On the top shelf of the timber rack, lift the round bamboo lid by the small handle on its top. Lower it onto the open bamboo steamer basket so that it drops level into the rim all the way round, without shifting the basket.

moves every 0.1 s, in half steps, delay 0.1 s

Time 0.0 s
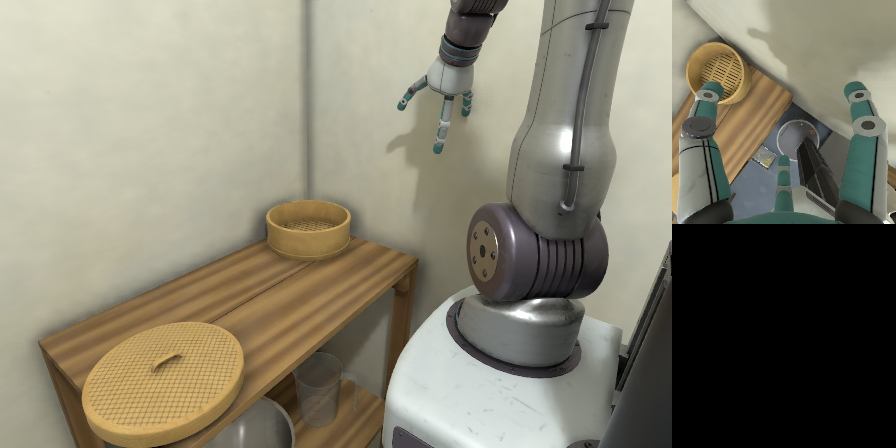C524 R544529431496585552583532455119t500431623i559534623m441534623e551475345

R500502500
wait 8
R500502503500498497500t500501500i499500500m501500500
R500502503501482490500t500512500i490494500m510494500
R500504500502464477500
R500504500503442465500t500510499i491495499m509495499
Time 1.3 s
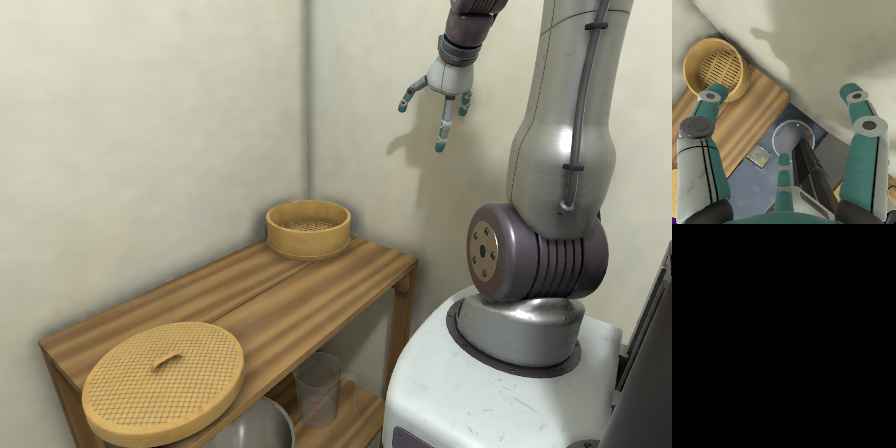C524 R544529432496585552588527462109t500439624i553531624m447531624e551475345

R500502500504424455500t500506499i491495499m509495499
R499502501504416449500t500506500i490494500m510494500
R499502501504416449500t500505500i489494499m511494499
R500502500504426455500t500506500i489494495m511494495
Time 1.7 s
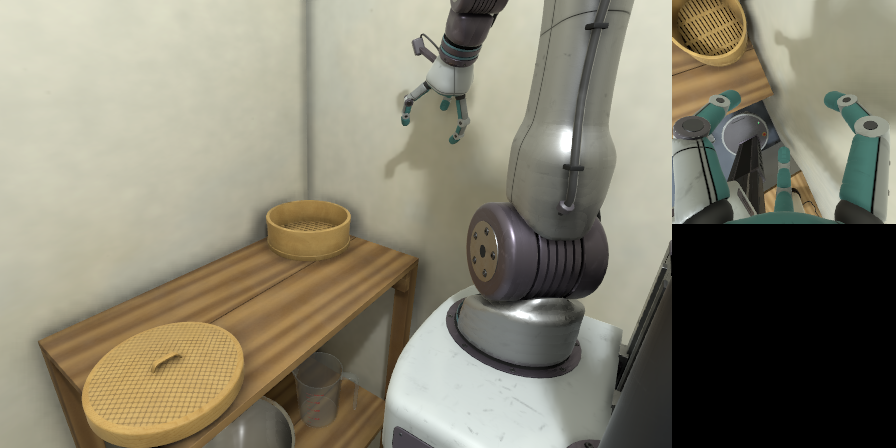C524 R544529431496585552599496513085t500448623i542524623m458524623e551475345

R499504499504438463500t500507500i489494491m511494491
R483510486499456477500t500508499i489494490m511494490
R465518470495470490500t500509496i491495493m509495493
R446526452493474496500t500509493i497498496m503498496
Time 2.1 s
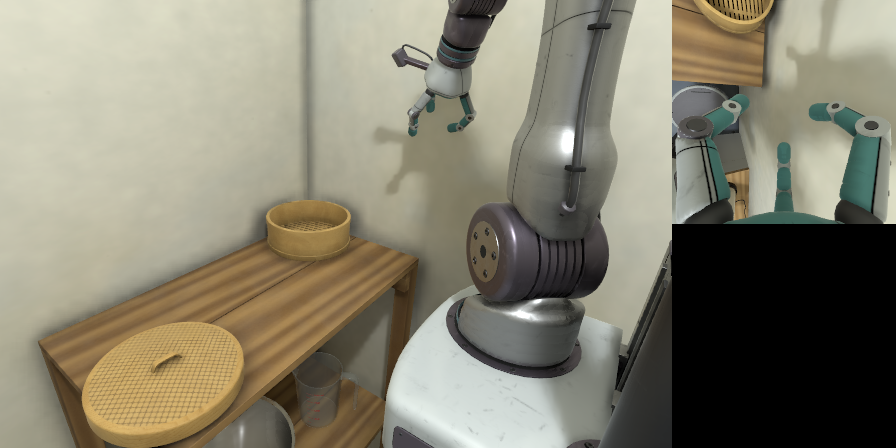C524 R542530430495586551583475550057t500457622i527516614m473516614e551475344

R434532442491468495500t500510491i498499498m502499498
R428534439491464495500t500510494i497498498m503498498
R427532440491464495500t500509498i489494495m511494495
R429532442491464495500t500498500i500500501m500500501
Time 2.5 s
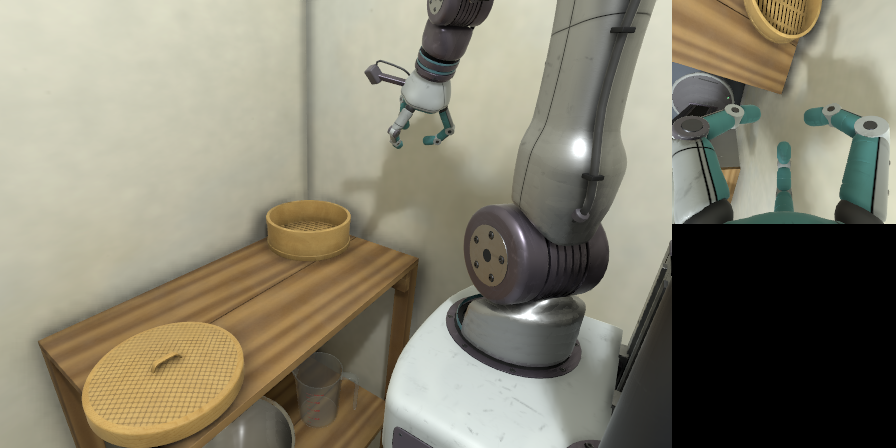C524 R530536418488588545569475568042t500470614i523513610m477513610e551475339

R430532443491464495500t500499498
R431532445493464496500t500500497
R431532445494462495500t500503498
R433532446494462495500t500505499i492495496m508495496
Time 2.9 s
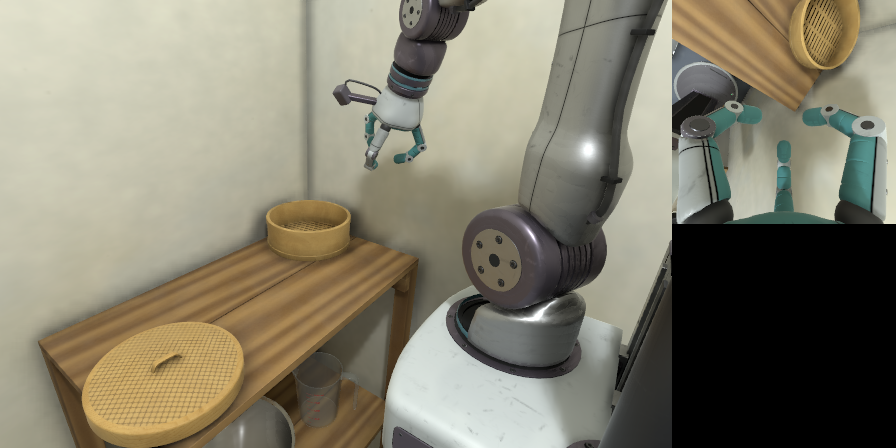C524 R516542407481591537548476584042t500471612i523513611m477513611e553475337

R434532444494462495500t500502500i500500499m500500499
R434532447496462496500i502501500m498501500
R436532446497462497500
R434532444497462497500i502501501m498501501
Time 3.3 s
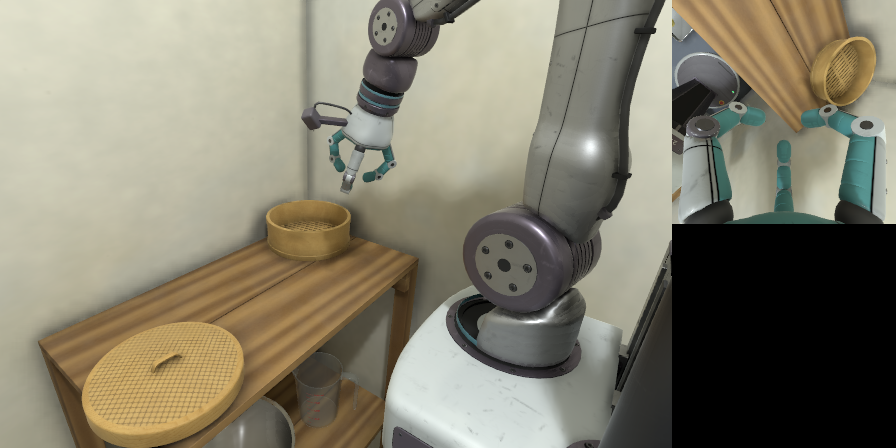C524 R504548397476593528523477595039t500473611i522513610m478513610e552475340

R434534444497462494500
R431534445498462496500
R433536443498464496500
R430538440500464497500
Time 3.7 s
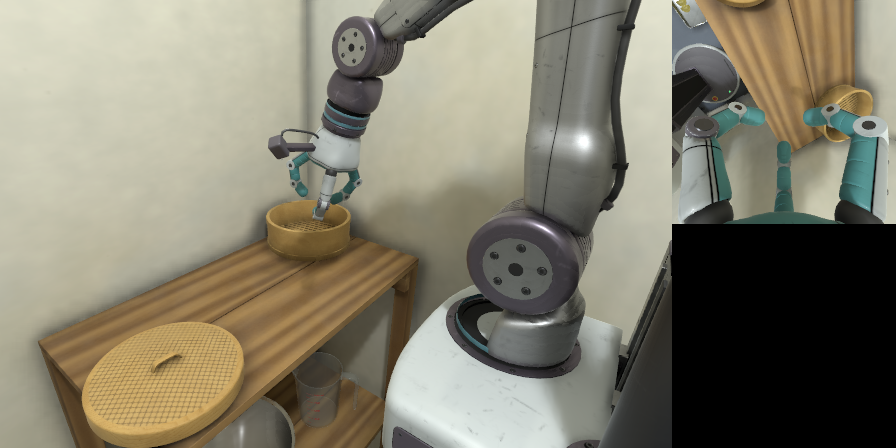C524 R491555386473594520496478597040t500473611i523514611m477514611e548475344

R428540439500462497500
R427542438501462499500
R424544435501462499500
R423548434503464500500
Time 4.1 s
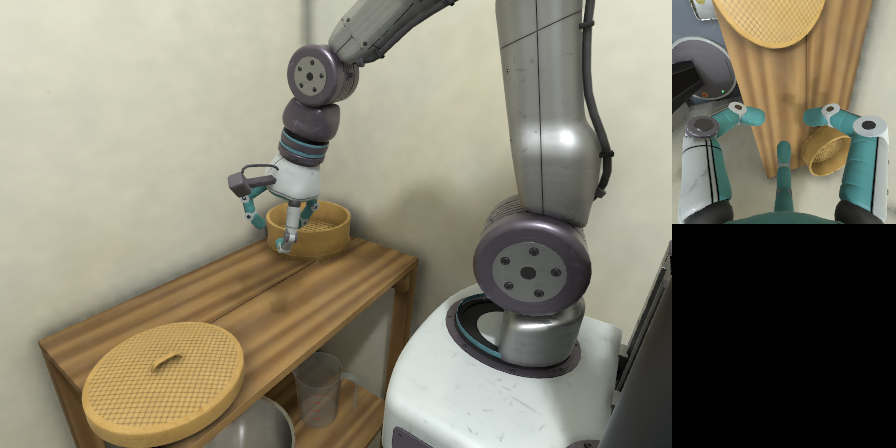C524 R477563375471595513470478593040t500473611i523514611m477514611e538476347

R421552432501464501500
R421556432501466501500
R421560435501468501500
R424564441501470501500
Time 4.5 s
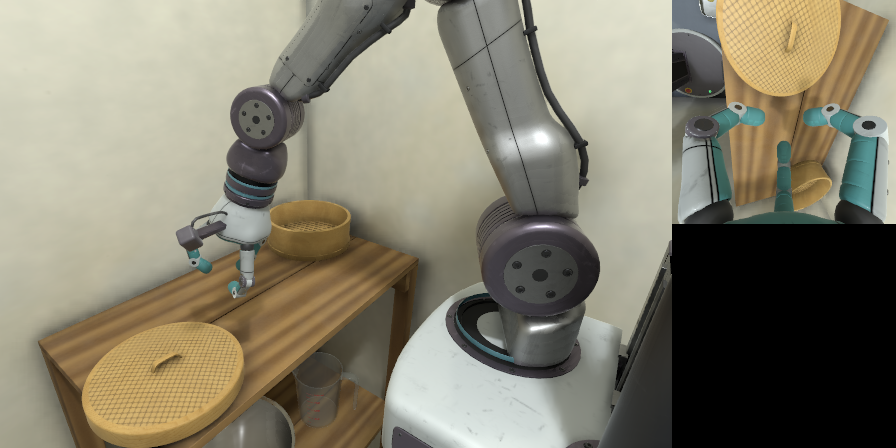C524 R461573362469595507448477582040t500473611i523514611m477514611e523480348

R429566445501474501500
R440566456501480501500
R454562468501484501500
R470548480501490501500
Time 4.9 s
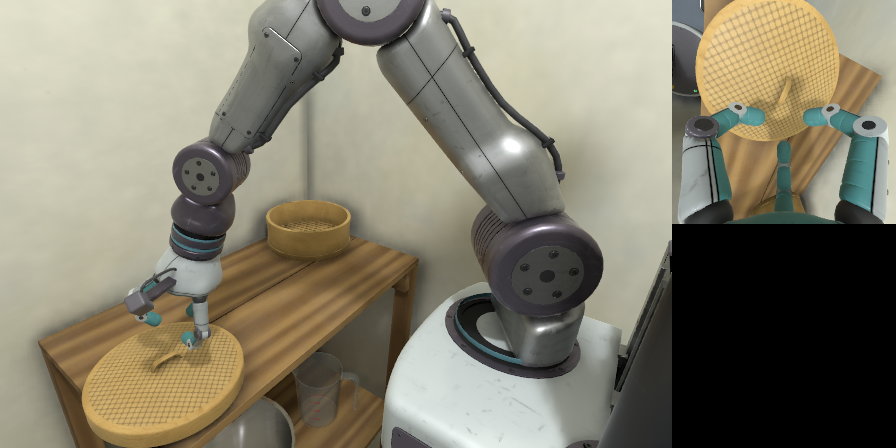C524 R447586353468595504435476572040t500473611i523514611m477514611e507490346

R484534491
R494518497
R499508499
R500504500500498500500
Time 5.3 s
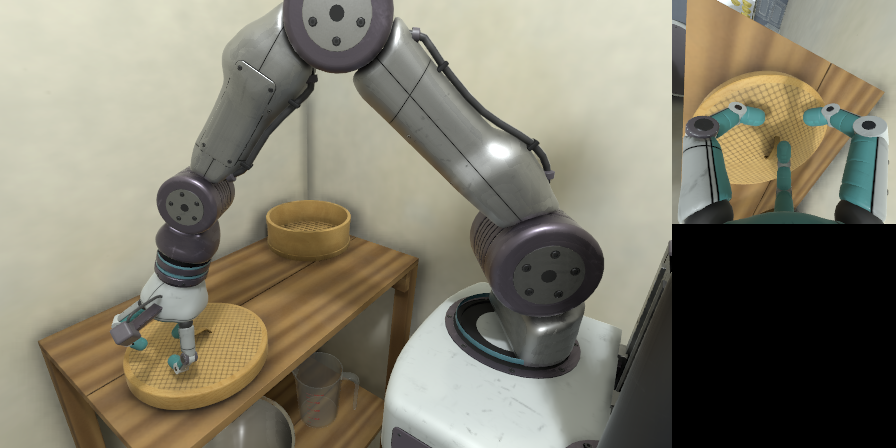C524 R444592351468595503432475569040t500473611i523514611m477514611e500495346

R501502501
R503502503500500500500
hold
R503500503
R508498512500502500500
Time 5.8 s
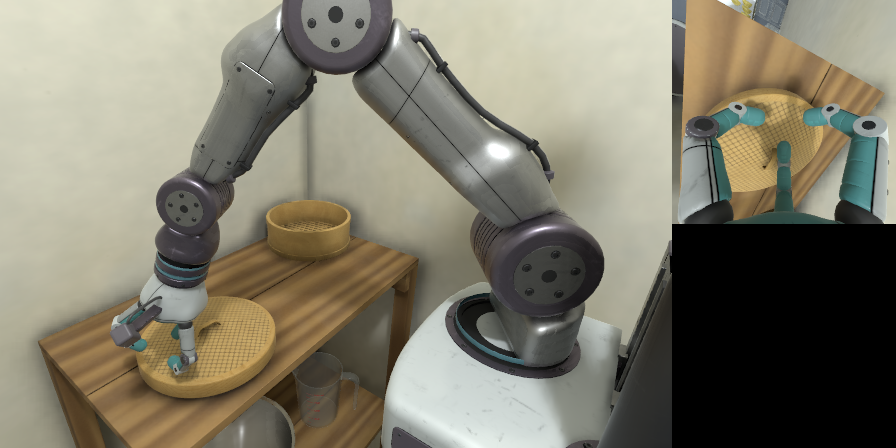C524 R444592351468595503432475569040t500473611i523514611m477514611e500495346

R515498525500506500500
R523496543500510500500
R528494556501514499500
R527492553501512499500
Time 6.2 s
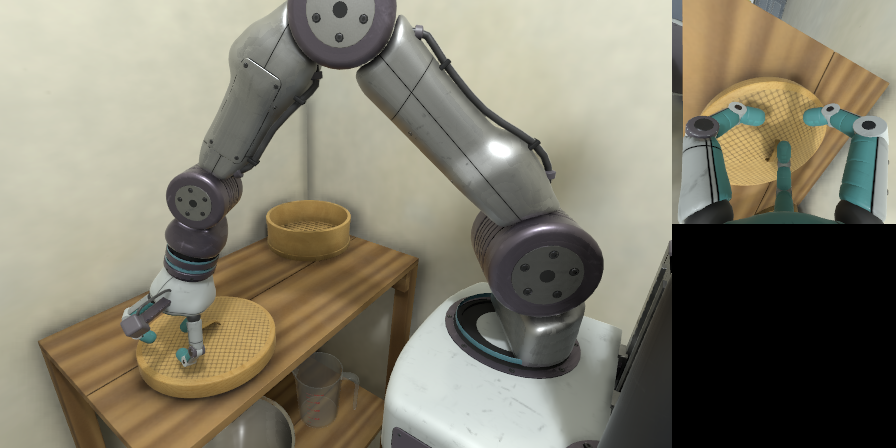C524 R446591355468595504435475571040t500473611i523514611m477514611e501494348

R523494543500510500500
R515498531500508500500
R511500521
R506500511
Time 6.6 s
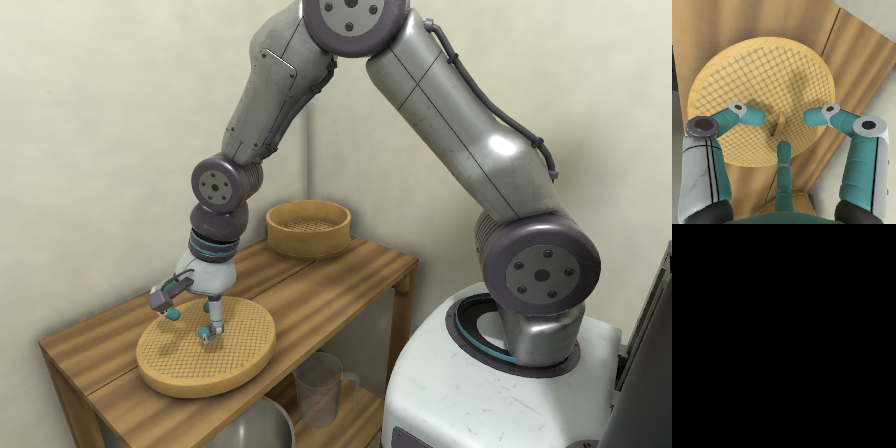C524 R451590364469595507440475576040t500473611i523514611m477514611e504492351

R505500507
hold
hold
hold
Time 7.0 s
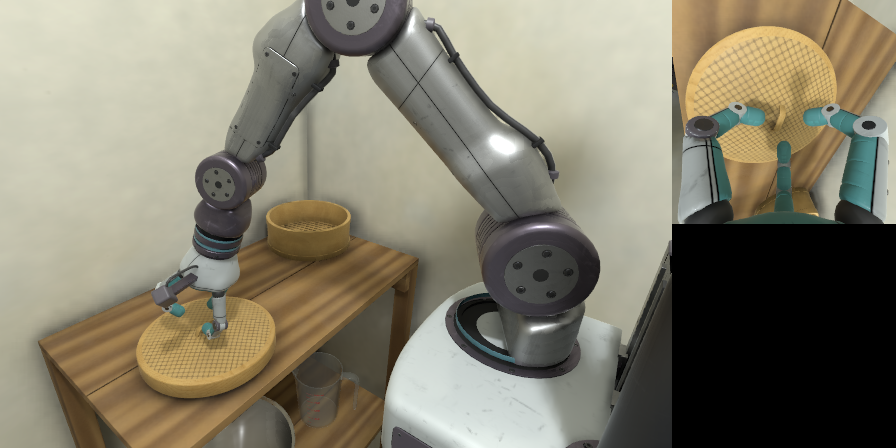C524 R451590365469595507441475576040t500473611i523514611m477514611e505492352

hold
hold
R503504503
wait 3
R505502507503494500500
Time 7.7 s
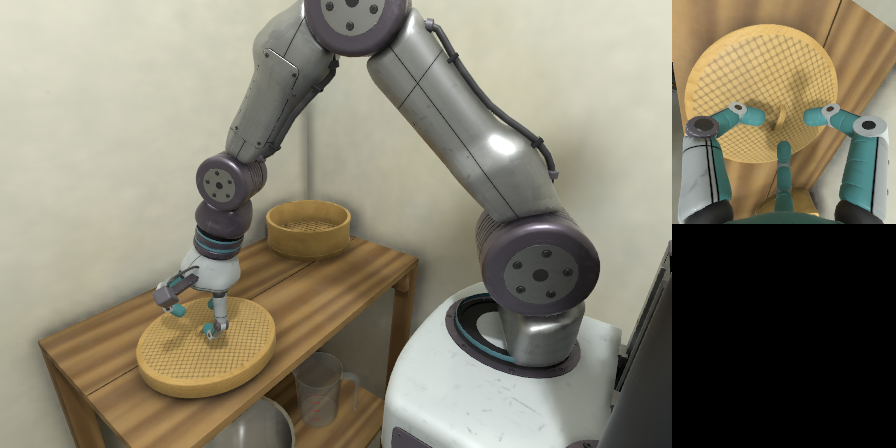C524 R452590365469595507441475576040t500473611i523514611m477514611e505492352

R506502514504488498500
R508502518507482498500
R508502518507482498500
R508502515507486498500
